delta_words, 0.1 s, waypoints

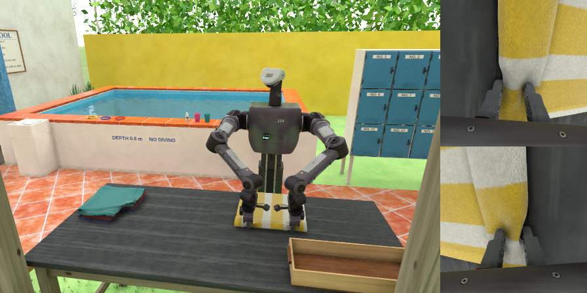R 141 875 1289, 6 94 34, -14 35 -93, 23. L 358 875 1258, 5 94 34, 15 -35 93, 28. Base. Camera 898, 0 34 94, 100 1 0

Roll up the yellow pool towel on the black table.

R down 2 away 3 tipaway 0 close 5 L right 1 down 1 away 4 tipaway 0 close 5 B500500500
